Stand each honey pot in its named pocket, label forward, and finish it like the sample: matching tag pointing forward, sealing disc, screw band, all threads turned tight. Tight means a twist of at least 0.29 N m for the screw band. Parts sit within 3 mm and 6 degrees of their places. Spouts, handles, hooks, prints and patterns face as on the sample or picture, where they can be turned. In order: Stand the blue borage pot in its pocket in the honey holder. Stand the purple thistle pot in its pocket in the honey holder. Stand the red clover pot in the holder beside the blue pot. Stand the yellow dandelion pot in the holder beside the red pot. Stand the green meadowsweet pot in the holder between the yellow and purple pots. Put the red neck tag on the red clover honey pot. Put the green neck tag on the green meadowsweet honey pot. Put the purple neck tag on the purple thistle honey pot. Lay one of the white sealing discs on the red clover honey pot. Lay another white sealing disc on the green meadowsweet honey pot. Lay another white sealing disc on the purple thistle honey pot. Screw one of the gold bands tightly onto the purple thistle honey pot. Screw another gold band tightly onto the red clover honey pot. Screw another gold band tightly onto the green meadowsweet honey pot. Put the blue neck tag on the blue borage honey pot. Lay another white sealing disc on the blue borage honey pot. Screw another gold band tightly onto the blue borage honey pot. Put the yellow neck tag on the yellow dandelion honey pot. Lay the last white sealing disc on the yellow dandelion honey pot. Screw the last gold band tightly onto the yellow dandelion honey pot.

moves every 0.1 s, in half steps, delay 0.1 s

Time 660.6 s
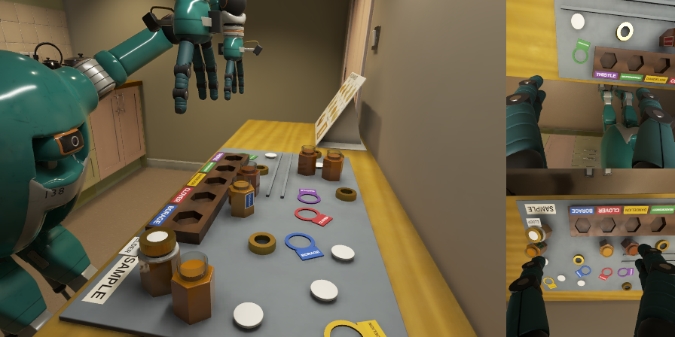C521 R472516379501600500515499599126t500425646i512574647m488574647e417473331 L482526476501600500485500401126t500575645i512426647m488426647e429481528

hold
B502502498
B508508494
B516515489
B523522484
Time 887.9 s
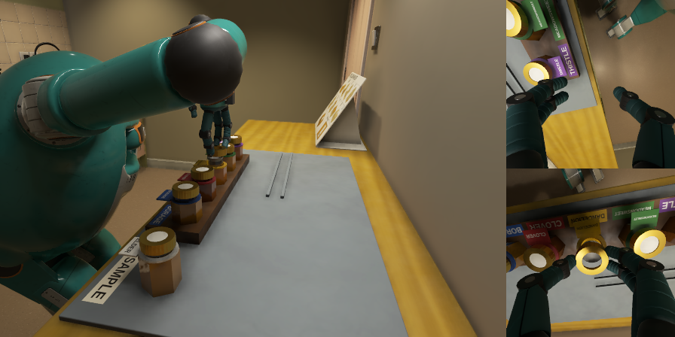C521 R476549418500600500529500596038t500473645i512527647m488529647e481501344 L460543474500600500412500548065t500542645i512460646m488460646e452499547

hold
R498500501
R498502501
R496504502
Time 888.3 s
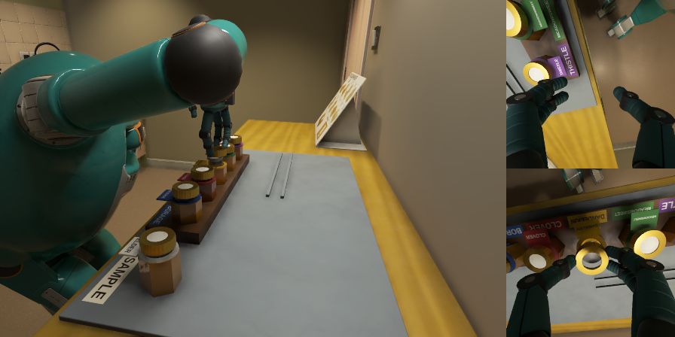C521 R475550418500600500529500596038t500473645i512527647m488529647e481502344 L460543474500600500412500548065t500542645i512460646m488460646e452499547

R496506500
R497508499
R500508500
R500510500
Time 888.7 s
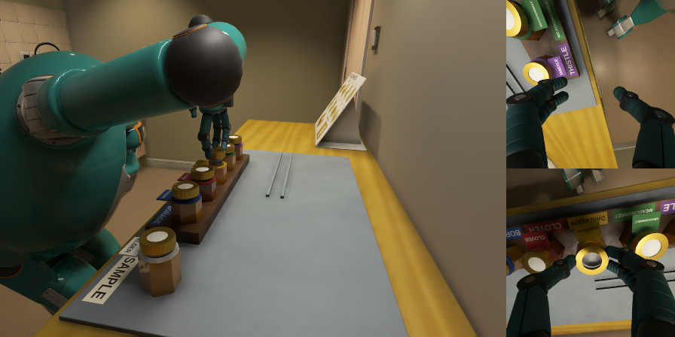C521 R475551418500600500529500596038t500473645i512527647m488529647e481502344 L460543474500600500412500548065t500542645i512460646m488460646e452499547

R500512500
R500512500
R500510500
hold
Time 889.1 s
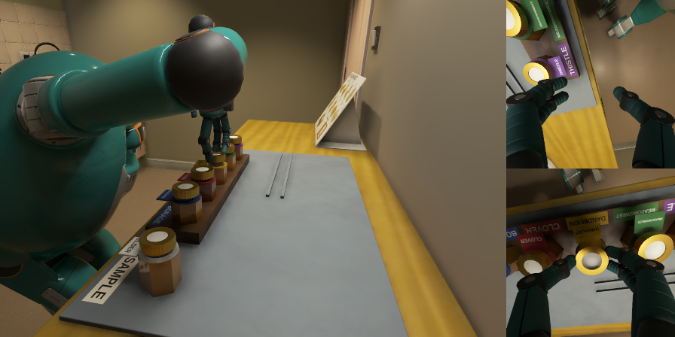C521 R475553418500600500529500596038t500472645i512527646m488529647e481503344 L460543474500600500412500548065t500542645i512460646m488460646e452499547

R500500500
hold
hold
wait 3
R500502500498548501500
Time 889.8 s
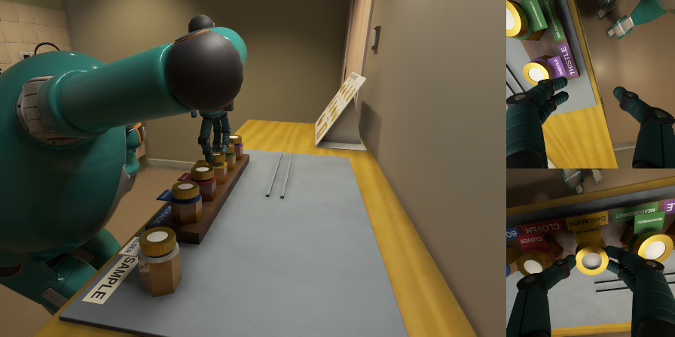C521 R475553418500600501529499596038t500472645i512527646m488529647e481503344 L460543474500600500412500548065t500542645i512460646m488460646e452499547

R500502500498594501500
R500502500497610499500e496482500
R500502500499612498500
R500502500500612500500
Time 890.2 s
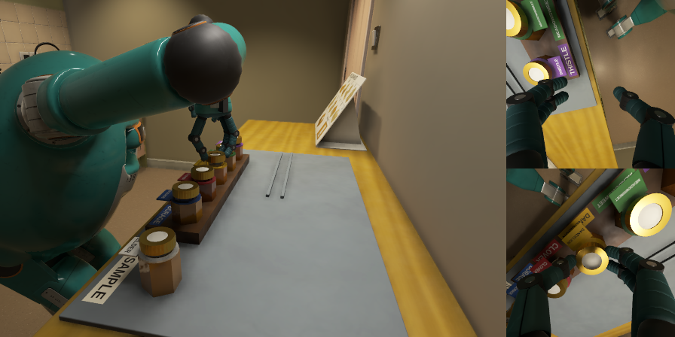C521 R475553418500600500581500559038t500472645i512527646m488529647e481501344 L460543474500600500412500548065t500542645i512460646m488460646e452499547

R500502500498612501500e494480501
R500502500498612501500
R500502500500612500500
R500502500500612500500
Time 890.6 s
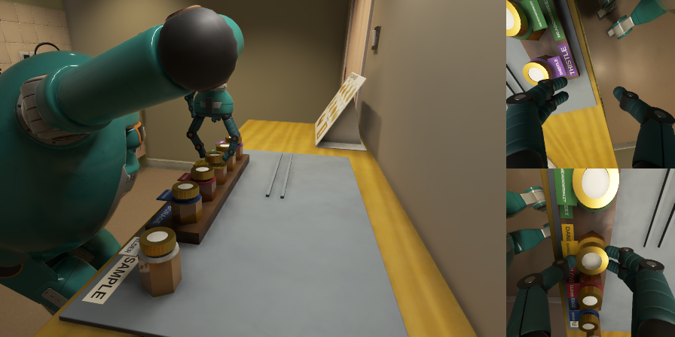C521 R475553418500600500598500480038t500472645i512527646m488529647e479497344 L460543474500600500412500548065t500542645i512460646m488460646e452499547

R500502500498614501500e494482501
R500502500498612501500
R500502500500612500500
R500502500500612500500e493484499
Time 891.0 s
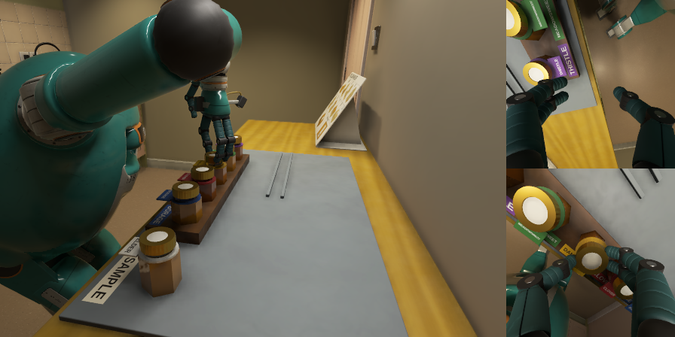C521 R475553418500600500551500414038t500473645i512527646m488529647e478494344 L460543474500600500412500548065t500542645i512460646m488460646e452499547

R498502501500612500500
R498502501500612500500
R500502500500612500500e493486499
R500504500499612498500
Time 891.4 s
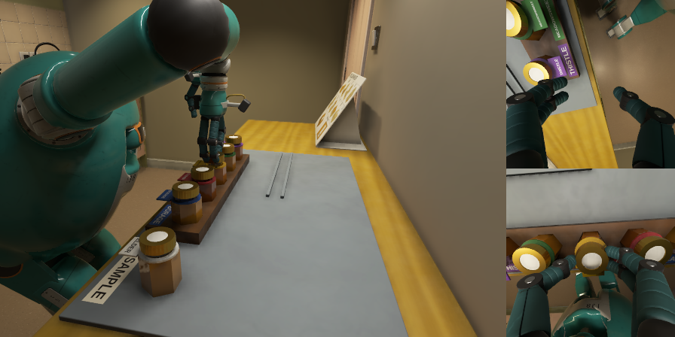C521 R475553418500600500470500405038t500473645i512527646m488529647e477491344 L460543474500600500412500548065t500542645i512460646m488460646e452499547

R500504500499614498500
R500502500500612500500e491484500
R500502500500612500500
R498504501499612498500
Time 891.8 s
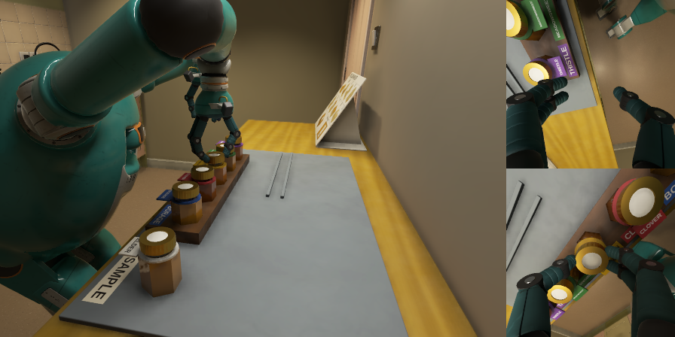C521 R475554418500600500409500458038t500472645i512527646m488529647e475488344 L460543474500600501412500548065t500542645i512460646m488460646e452499547

R498504501499612498500e494484501
R500502500500612500500
R500504500500612500500
R500504500499612498500e492484502
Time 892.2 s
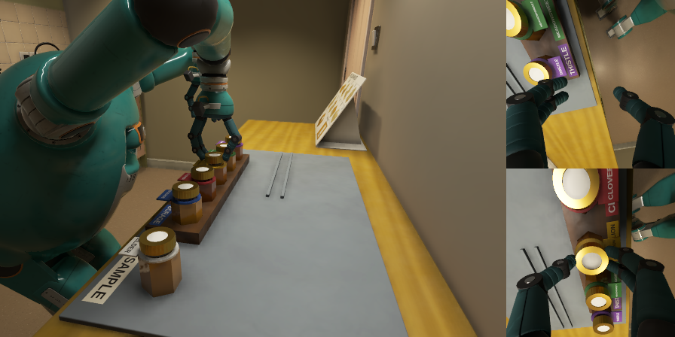C521 R475554418500600500408500539038t500472645i512527646m488529647e474485345 L460543474500600500412500548065t500542645i512460646m488460646e452499547

R500502500499610498500
R500502500499598498500
R500502500499580498500
R500502500500548500500e495490503
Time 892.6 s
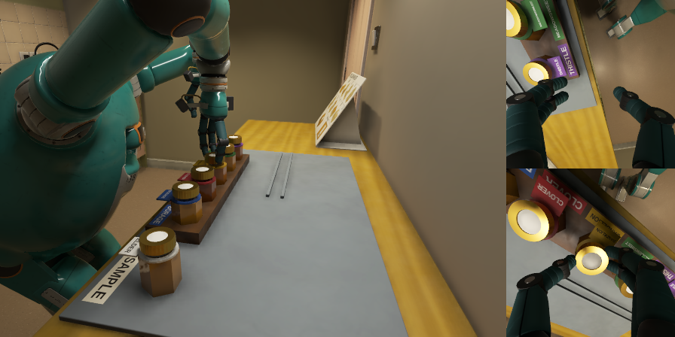C521 R475554418500600500460500592038t500472645i512527646m488529647e472482345 L460543474500600500412500548065t500542645i512460646m488460646e452499547

hold
hold
Rt500523492i500481494m500480494
Rt500508498i500493499m500493499
Rt500499500i500501500m500501500
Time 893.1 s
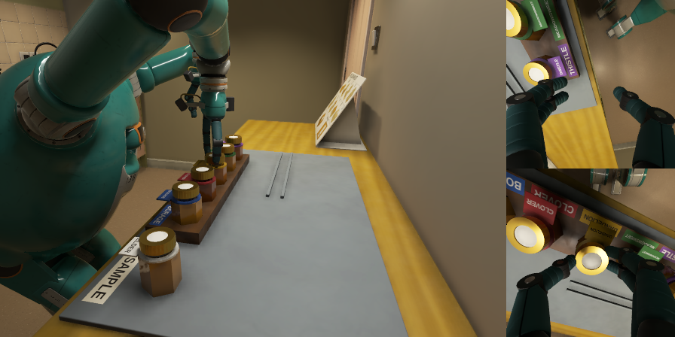C521 R475554418499600500474500596039t500472645i512527646m488529647e471480345 L460543474500600500412500548065t500542645i512460646m488460646e452499547

Rt500498500i500502500m500502500
Rt500498500i500503500m500503500
Rt500497500i500504500m500504500
Rt500496500i500505500m500504500
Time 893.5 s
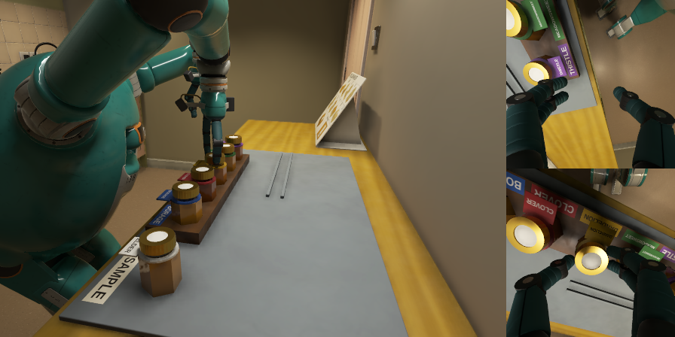C521 R475554418499600500473500596045t500469645i512530647m488531647e471480345 L460543474500600500412500548065t500542645i512460646m488460646e452499547

Rt500496500m500502500
Ri500502500
hold
R500500500500494500500
R501500502500458500500
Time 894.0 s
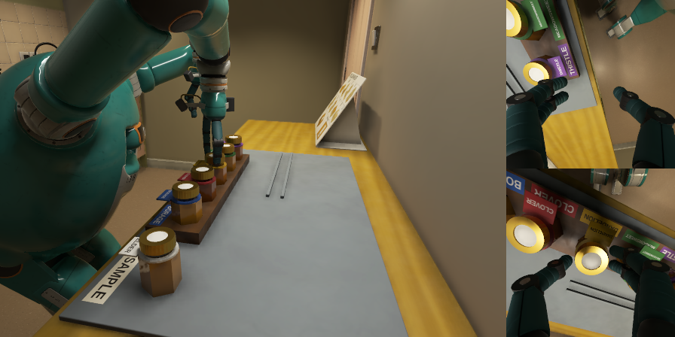C521 R475554418499600500473500596052t500465645i512534647m488534647e471480345 L460543474500600500412500548065t500542645i512460646m488460646e452499547

R503500501500418500500
R503500501502400499500e505512497
R500500500503396501500
R500500500501396502500
